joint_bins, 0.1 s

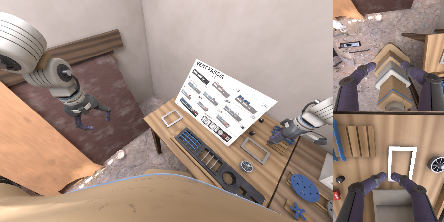R joints 100 70 -119 99 -70 1 -16, 328 -482 94, 0 1 -100, -69 72 1, 9, tips 0 -13 146, 0 13 147. L joints 112 50 -102 134 -84 12 -55, 293 297 210, 0 0 -100, 67 -74 0, 50, tips 0 34 146, 0 -33 147. Torso joints 568. Base. Camera 90 5 607, 58 5 -81, 8 -100 0

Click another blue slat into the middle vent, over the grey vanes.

127 123 124 101 130 140 106 18 128 128 128 128 128 128 128 128 128 128 128 128 128 101 128 128 128 128 128 128 128 128 128 128
